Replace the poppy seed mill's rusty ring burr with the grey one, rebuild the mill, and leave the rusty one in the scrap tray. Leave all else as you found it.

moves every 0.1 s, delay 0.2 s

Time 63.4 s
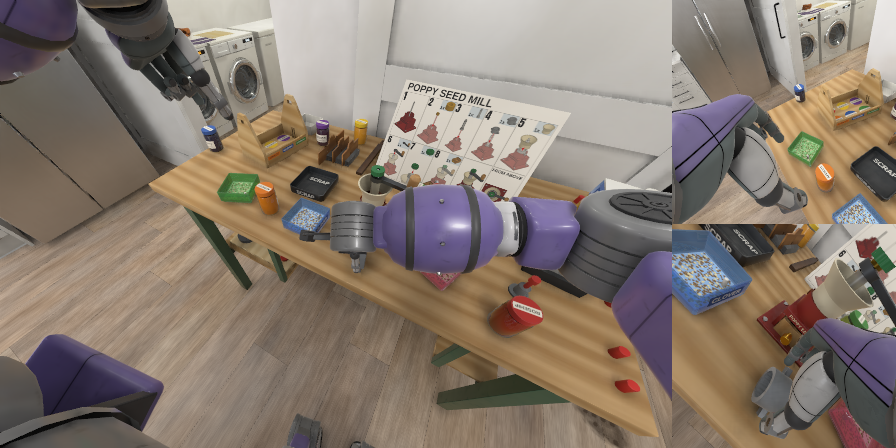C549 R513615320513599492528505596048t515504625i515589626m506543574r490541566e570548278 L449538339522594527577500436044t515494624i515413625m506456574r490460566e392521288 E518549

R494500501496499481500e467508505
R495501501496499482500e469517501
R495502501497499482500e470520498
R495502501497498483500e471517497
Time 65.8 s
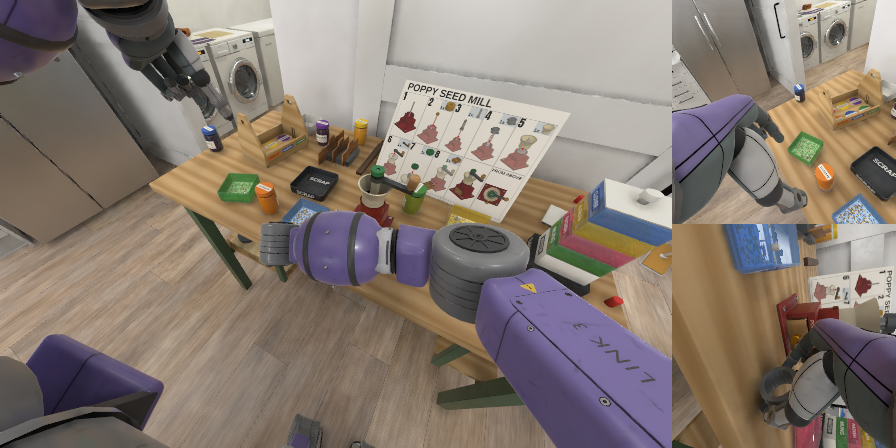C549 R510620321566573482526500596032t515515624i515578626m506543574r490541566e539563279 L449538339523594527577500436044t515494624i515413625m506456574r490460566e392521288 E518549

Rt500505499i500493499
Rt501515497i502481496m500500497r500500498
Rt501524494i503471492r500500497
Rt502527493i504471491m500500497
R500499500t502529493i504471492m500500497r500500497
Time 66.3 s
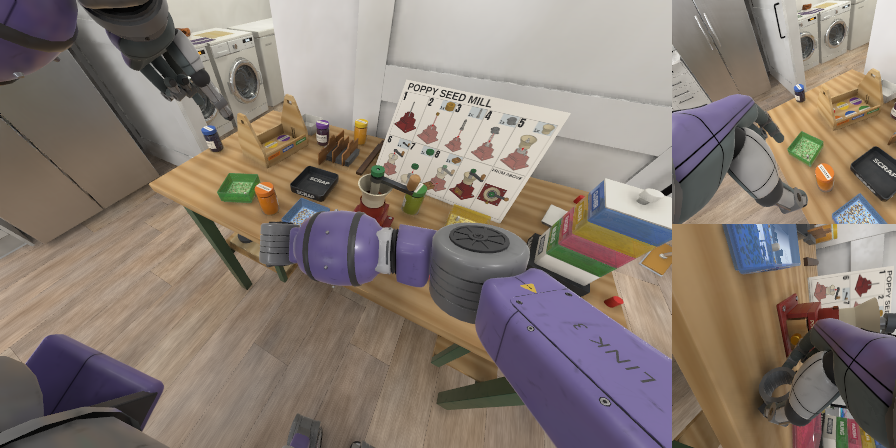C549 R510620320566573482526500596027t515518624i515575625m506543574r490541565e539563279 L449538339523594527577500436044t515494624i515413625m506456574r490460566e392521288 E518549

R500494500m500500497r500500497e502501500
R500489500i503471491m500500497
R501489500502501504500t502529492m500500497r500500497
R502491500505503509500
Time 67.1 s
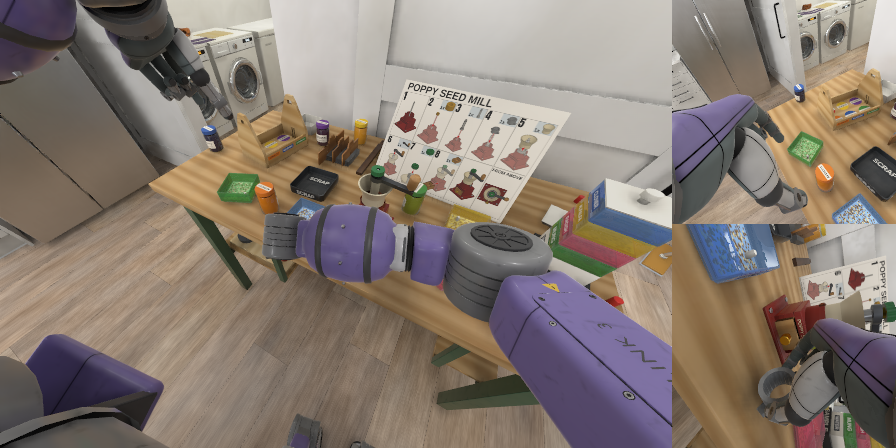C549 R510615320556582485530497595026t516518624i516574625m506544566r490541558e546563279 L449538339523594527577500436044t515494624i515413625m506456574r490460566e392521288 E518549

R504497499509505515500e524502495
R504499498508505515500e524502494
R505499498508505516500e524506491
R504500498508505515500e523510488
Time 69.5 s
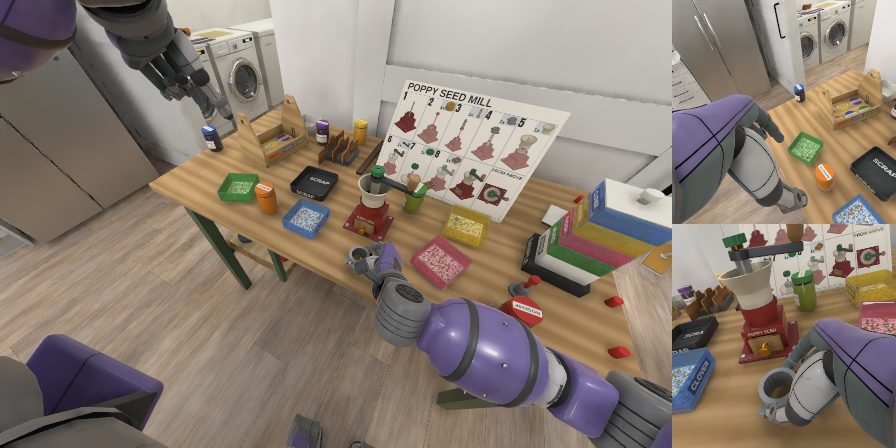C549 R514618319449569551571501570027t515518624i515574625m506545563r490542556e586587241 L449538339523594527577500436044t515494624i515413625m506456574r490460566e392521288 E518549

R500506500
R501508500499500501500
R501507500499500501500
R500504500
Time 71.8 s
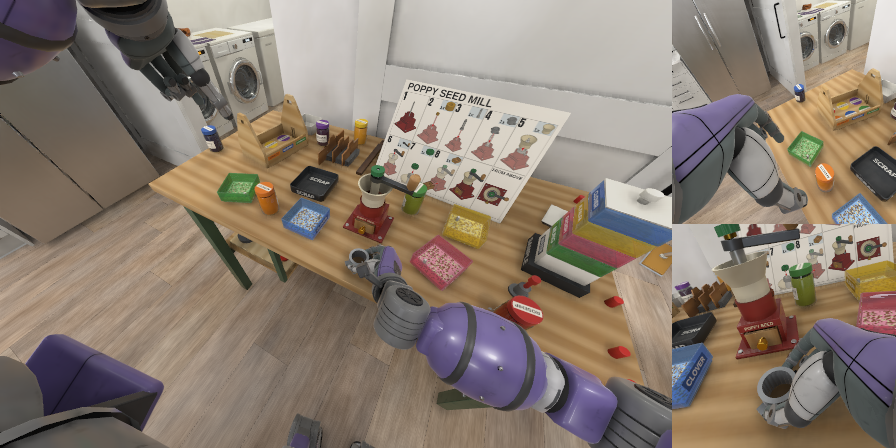C549 R514621319447568550571503570030t516515624i515576625m506545563r490542556e586588239 L449538339523594527577500436044t515494624i515413625m506456574r490460566e392521288 E518549

Rt500492500r500498506
Rt500496500m500500506r500499506
Rm500500505r500499505
Rm500500504
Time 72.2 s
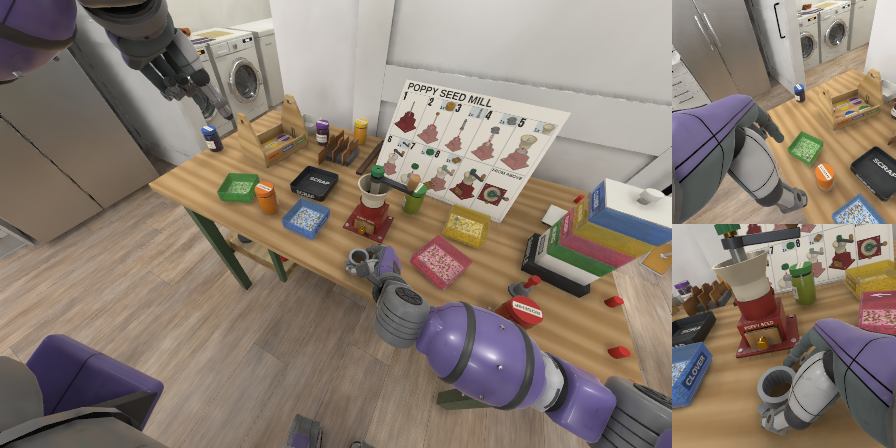C549 R514621319447569550571503570043t515507624i515586625m506543568r490541561e586588239 L449538339523594527577500436044t515494624i515413625m506456574r490460566e392521288 E518549

Rm500500503
Rr500500501
R500499500
R500493500
R501484501
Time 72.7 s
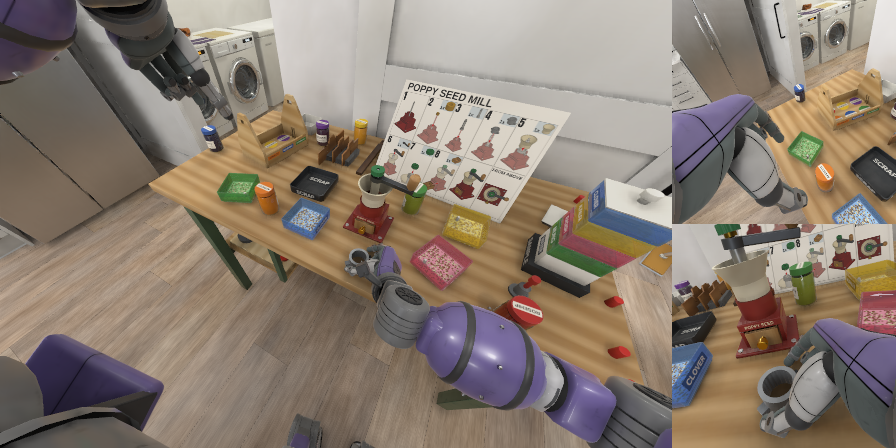C549 R514621319447569550571503570045t516506624i515587625m506543574r490540566e586588239 L449538339523594527577500436044t515494624i515413625m506456574r490460566e392521288 E518549

R500471502498500498500e503490513
R500459505496500496500e500484523
R500452511493500492500e495478535
R502450516490501489500e489472542
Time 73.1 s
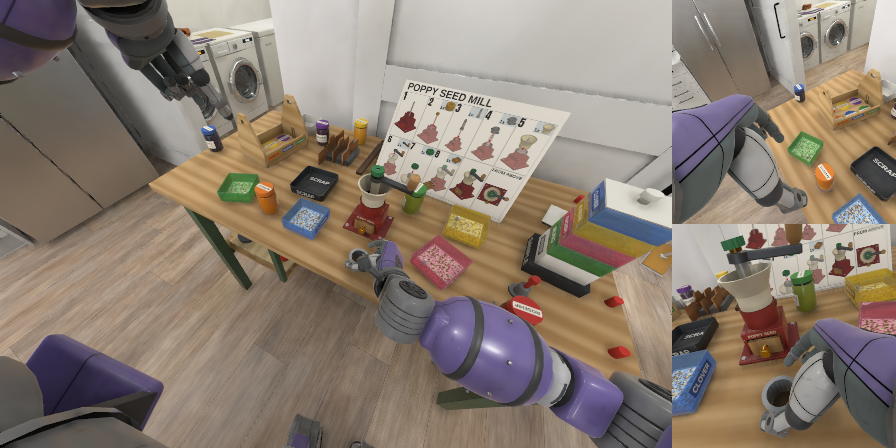C549 R514614320448570549571503570045t515506624i515587625m506543574r490540566e586586242 L449538339523594527577500436044t515494624i515413625m506456574r490460566e392521288 E518549

R503451518487501487500e485467545
R504457518486500487500e483464542
R505461518487500486500
R506464519487501486500
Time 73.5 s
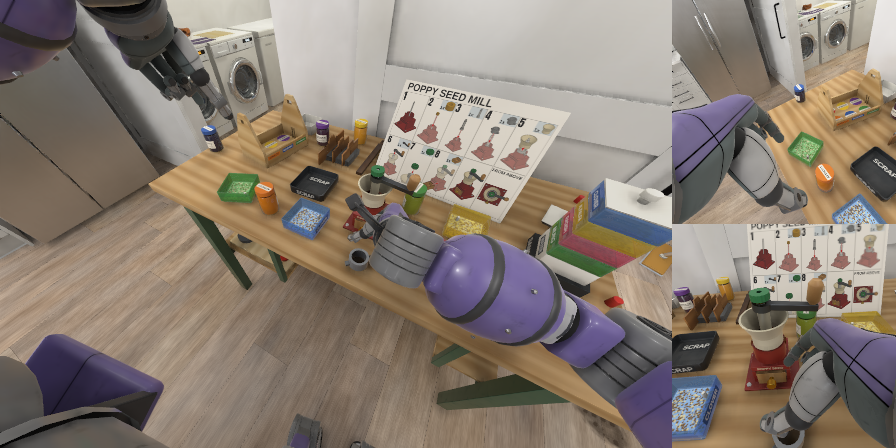C549 R515594325459582540572503569045t515506624i515587625m506543574r490540566e583574258 L449538339523594527577500436044t515494624i515413625m506456574r490460566e392521288 E518549

R506465521487501487500e483452531
R507467524487500487500e486440528
R508468532487500486500e482434524
R507474538488501487500e475438519
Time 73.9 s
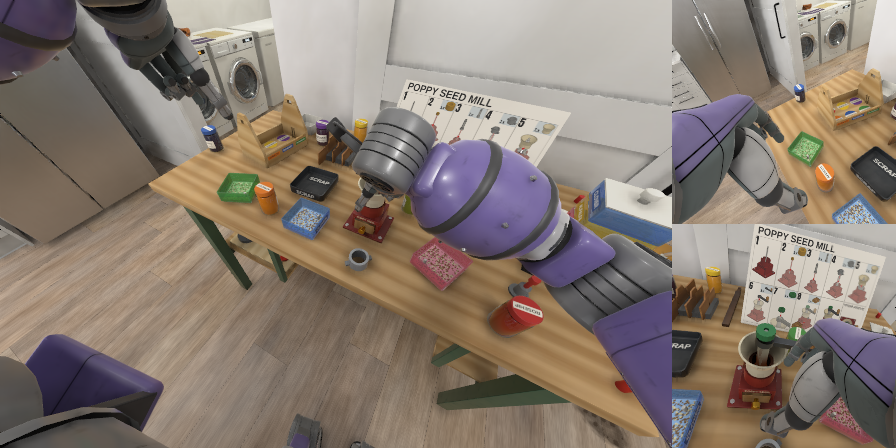C549 R518579332477595522573502568045t515506624i515587625m506543574r490540566e575557273 L449538339522594527577500436044t515494624i515413625m506456574r490460566e392521288 E518549

R505484542490501490500e468453515
R503496538493500493500e467475510
R501505525497500495500e476490506
R501509511499500497500e489497502
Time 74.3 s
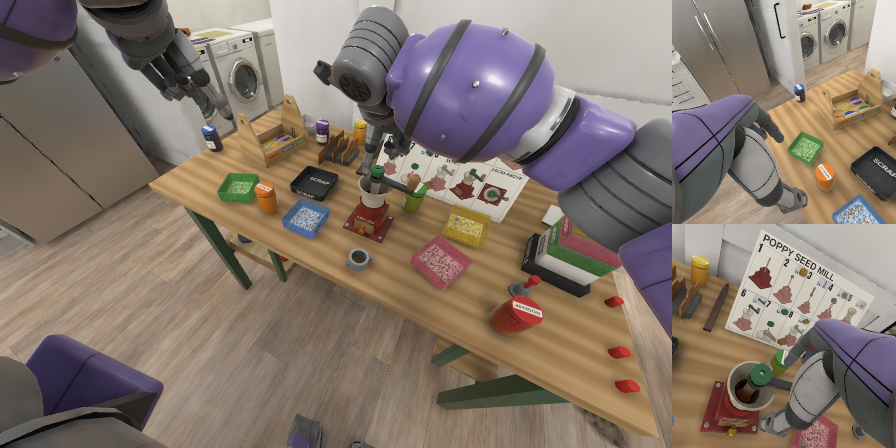C549 R522568349496600502574501567045t515506624i515587625m506543574r490540566e561530283 L449538339522594527577500436044t515494624i515413625m506456574r490460566e392521288 E518549

R501508503
hold
hold
hold
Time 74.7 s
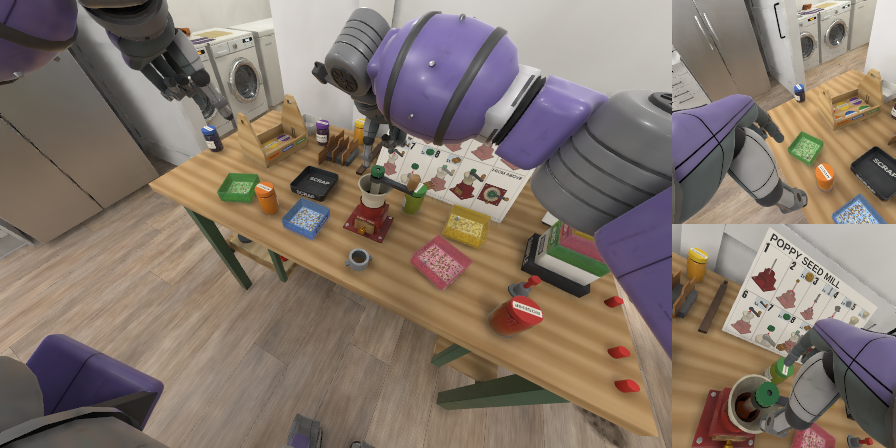C549 R523570354500600500574500567045t515506624i515587625m506543574r490540566e558529284 L449538339523594527577500436044t515494624i515413625m506456574r490460566e392521288 E518549

hold
Rt499498500i501503500m499500505
Rt499492501i503510501m499506525
Rt500486500i506515500m499530545
Rt500485499i504512499m502554543
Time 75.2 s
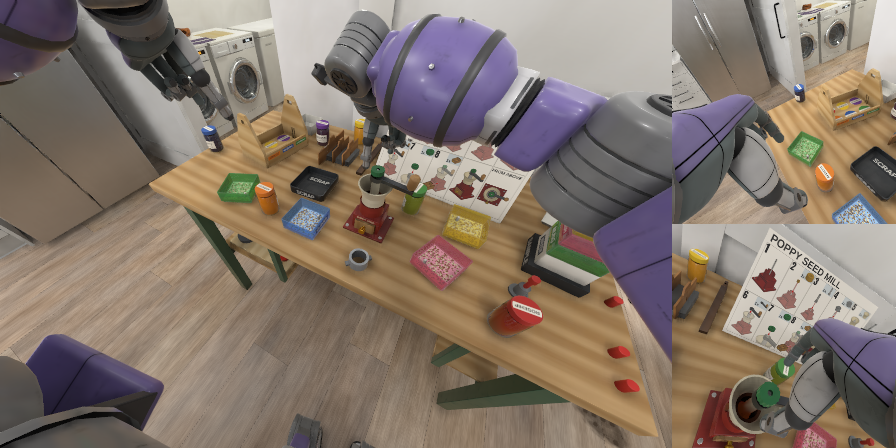C549 R523571354500600500574500567046t515505624i516588625m506543575r490540566e558530284 L449538339523594527577500436044t515494624i515413625m506456574r490460566e392521288 E518549

Ri503504499m504553527
Rm500537506
Rm499516499
hold
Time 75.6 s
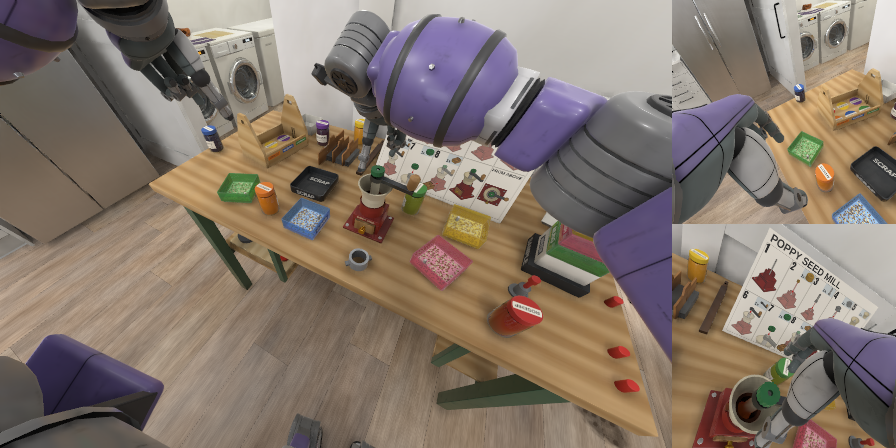C549 R523571354500600500574500567093t515490624i522604625m507590626r490540566e558530284 L449538339523594527577500436044t515494624i515413625m506456574r490460566e392521288 E518549

hold
Ri500502499m500501500
hold
hold
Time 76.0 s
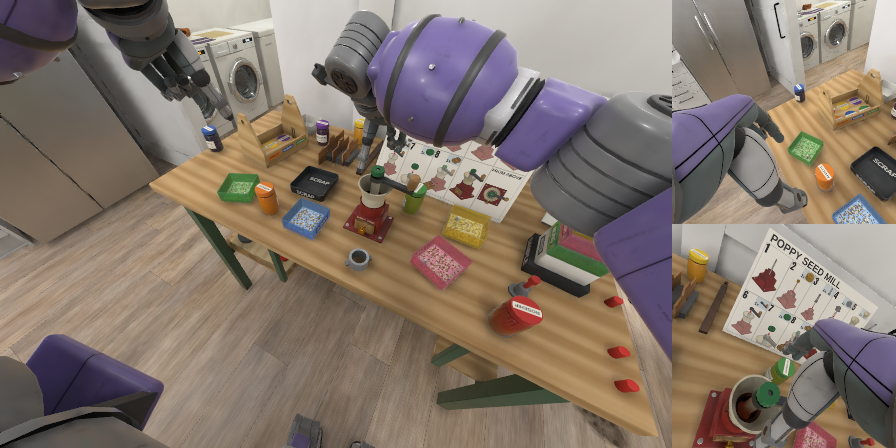C549 R523571354500600500574500567096t515488623i524603625m506606625r490540566e558530284 L449538339523594527577500436044t515494624i515413625m506456574r490460566e392521288 E518549

hold
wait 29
R501505501t500509502i500499500m500496500
R501510501t500510502i500497500m500495500
R501515500i500498500m500495500
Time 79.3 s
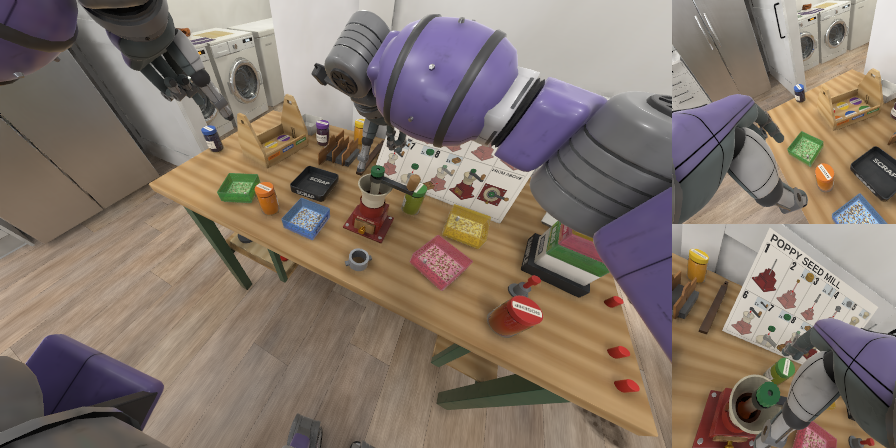C549 R523571354500600500574500567096t515488623i524602626m506606625r490540566e558530284 L449538339523594527577500436044t515494624i515413625m506456574r490460566e392521288 E518549

R500518500t500505500i500502499m500495500
R500517500m500495500
R500512500t500503500m500495500
R500506500t500504500i501509498m500495500
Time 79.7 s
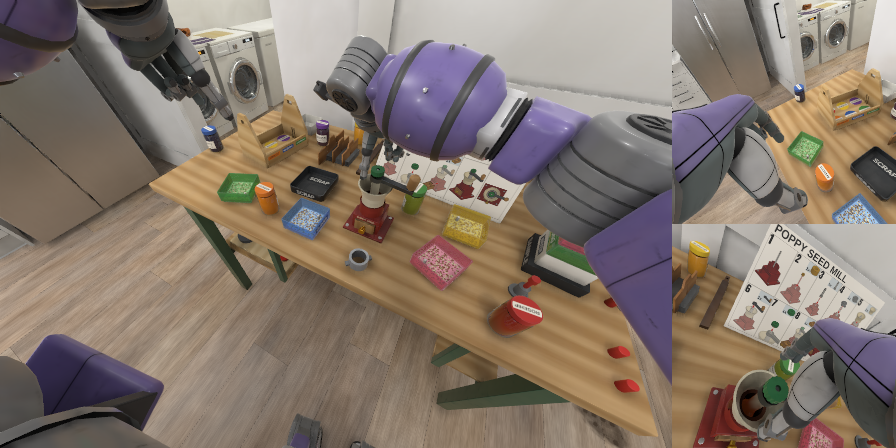C549 R523578354500600500574500567083t515499625i523595627m506599625r490540566e558534283 L449538339523594527577500436044t515494624i515413625m506456574r490460566e392521288 E518549

Rt500504500m500495500
Rm500495500
Rt500503500i500504499m500495500
Rt500504500m500495500
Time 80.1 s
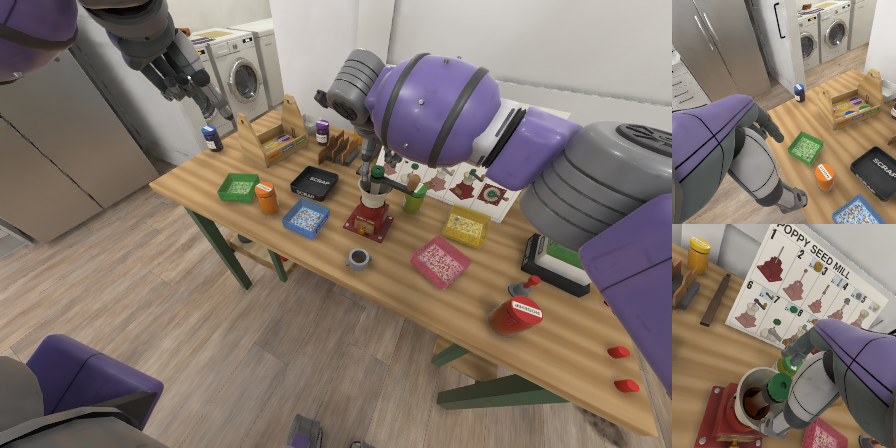C549 R523580354500600500574500567079t515503625i524601626m506593625r490540566e558535283 L449538339523594527577500436044t515494624i515413625m506456574r490460566e392521288 E518549

Rm500495500
Rt500503500m500495500
Rt500503500m500495500
Rt500503500m500495500
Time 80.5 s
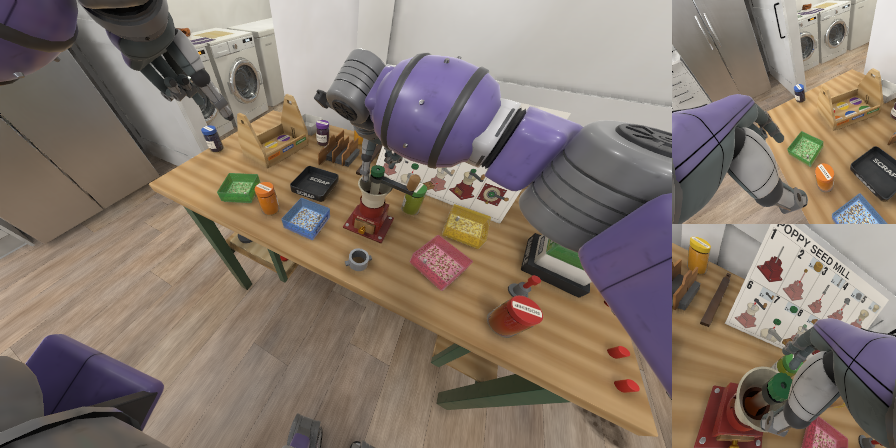C549 R523580354500600500574500567073t515507625i524604625m506586625r490540566e558535283 L449538339523594527577500436044t515494624i515413625m506456574r490460566e392521288 E518549

Rt500503500m500495500
Rt500503500m500495500
Rt500503500m500495500
Rt500503500m500495500
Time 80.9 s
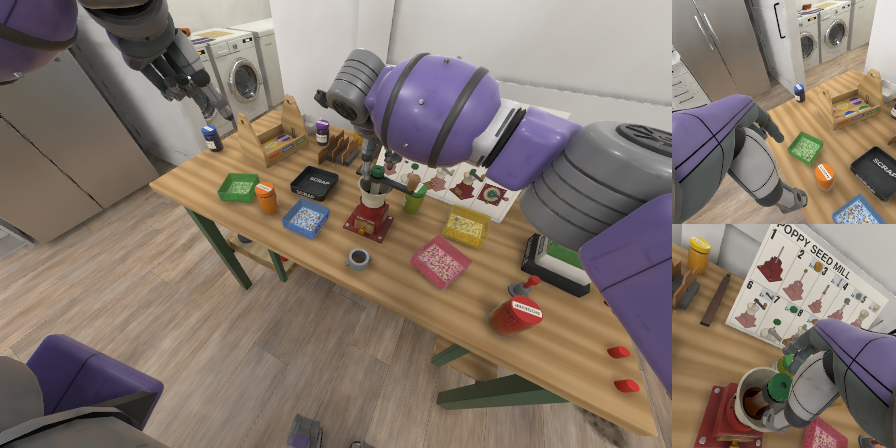C549 R523580354500600500574500567067t515510625i524604625m506581625r490540566e558535283 L449538339523594527577500436044t515494624i515413625m506456574r490460566e392521288 E518549

Rt500503500m500495500
Rm500495500
Rt500502500m500495500
Rt500503500m500495500
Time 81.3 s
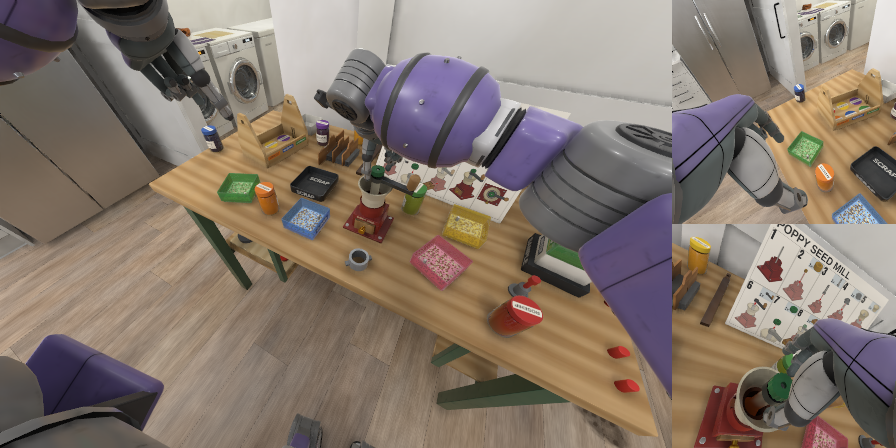C549 R523580354500600500574500567061t515514625i524604625m506575625r490540566e558535283 L449538339523594527577500436044t515494624i515413625m506456574r490460566e392521288 E518549

Rm500495500
Rt500503500m500495500
Rt500503500m500495500
Rm501500500
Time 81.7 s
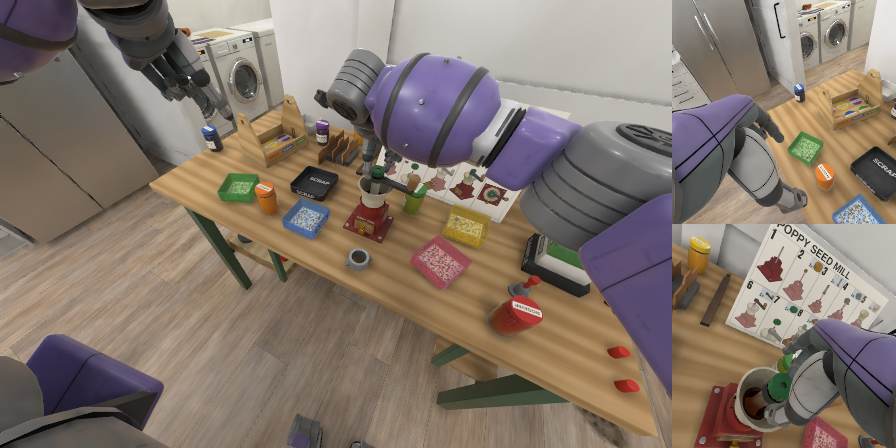C549 R523580354500600500574500567055t515516625i524604625m506568625r490540566e558535283 L449538339523594527577500436044t515494624i515413625m506456574r490460566e392521288 E518549

Rt500503500
Rt500503500
Rt500503500
Rt500503500
Rt500503500
Rt500503500
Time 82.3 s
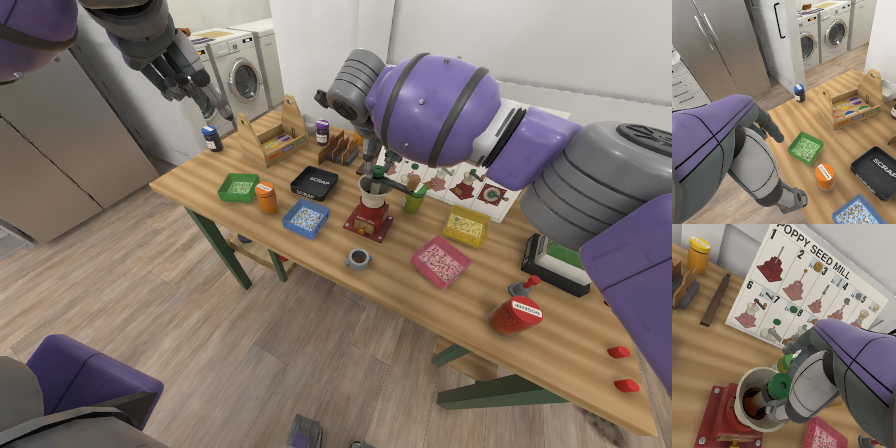C549 R523580354500600500574500567049t515522625i524604625m507568626r490540566e558535283 L449538339523594527577500436044t515494624i515413625m506456574r490460566e392521288 E518549

Rt500503500
Rt500503500
Rt500503500
Rt500504499i500497501m499497499
Rt501519494i499489503m499489496r500500498
Rt503533487i499481504m499482493r500500497
R501500500t504538483i499480503m499480491
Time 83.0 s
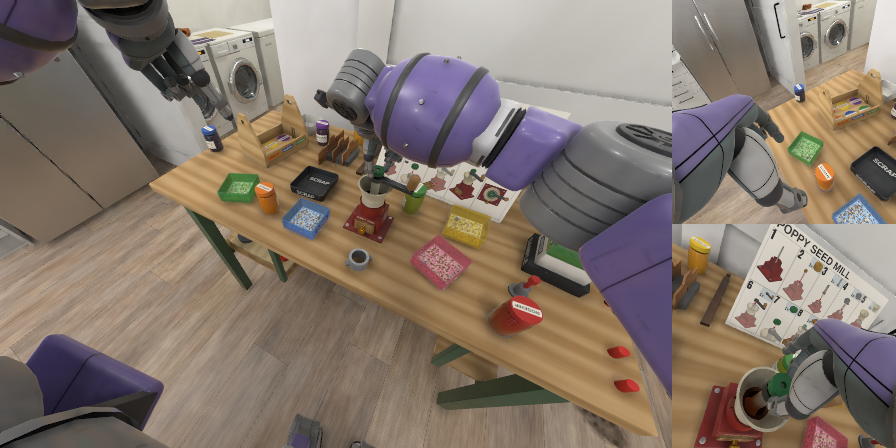C549 R523580354500600500574500567044t515526625i524602626m506568625r490540566e558535283 L449538339523594527577500436044t515494624i515413625m506456574r490460566e392521288 E518549

Ri499485501m499479490r500500497
Rt503534484m499477490r500500497
R501500501500500500500
Rr500500497
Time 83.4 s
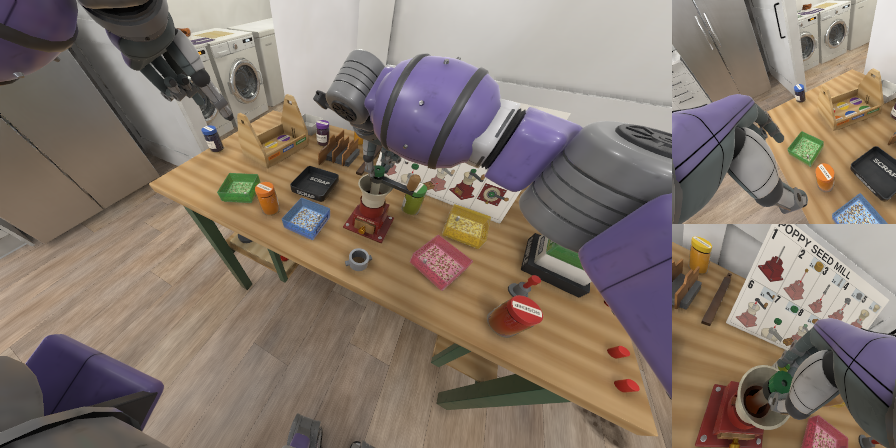C549 R523580354500600500574500568029t516530623i522579629m505568625r490540562e559535284 L449538339523594527577500436044t515494624i515413625m506456574r490460566e392521288 E518549

Rt502532485
R501500502r500501497
Rt500522492m501484494r500500499
R502500503t500505499m500496499r500500501
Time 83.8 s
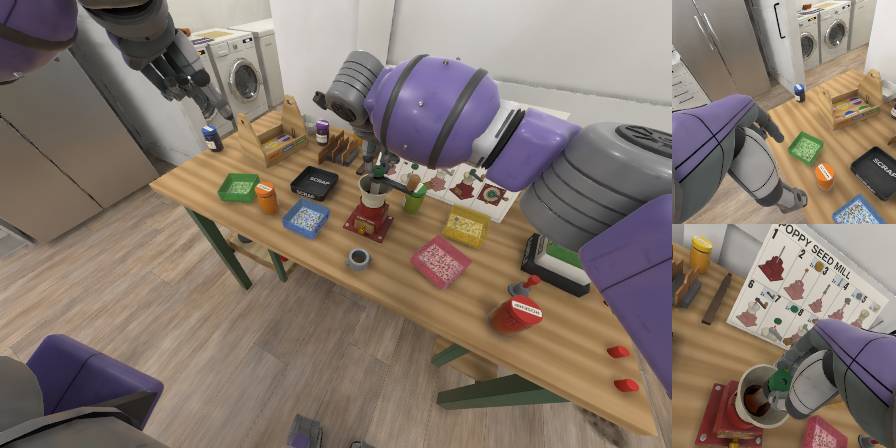C549 R522580353500600500573500568027t517531623i522578629m505568625r490540559e558535284 L449538339523594527577500436044t515494624i515413625m506456574r490460566e392521288 E518549

R503500503t500499500i500501500m500501500
R503500502500501500500t500500499i500502500
R502500501t500500499i500503500m500502500
Rt500500499i500503500m500503500
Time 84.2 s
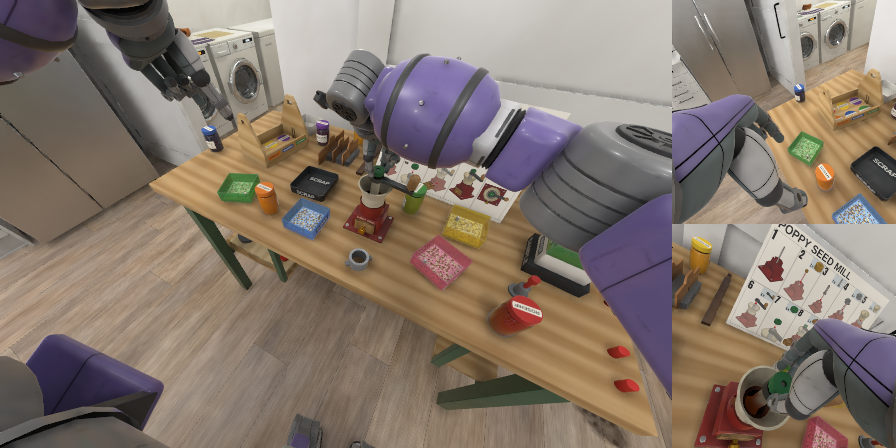C549 R523580354500600500574500568032t516527624i522579629m505569626r490540559e558535283 L449538339523594527577500436044t515494624i515413625m506456574r490460566e392521288 E518549

Rt500500499i500503500m500504500
Ri500500501
Rt501501500i500498501
Ri500496500
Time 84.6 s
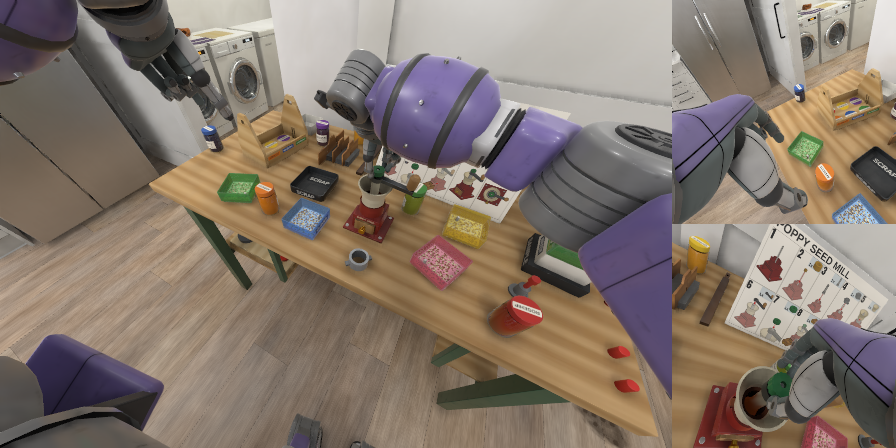C549 R523580354500600500574500567038t516525623i522582629m505573626r490540559e558535283 L449538339523594527577500436044t515494624i515413625m506456574r490460566e392521288 E518549

Ri500496499
Ri500497499
Ri500503499
Rt500502499i500501498
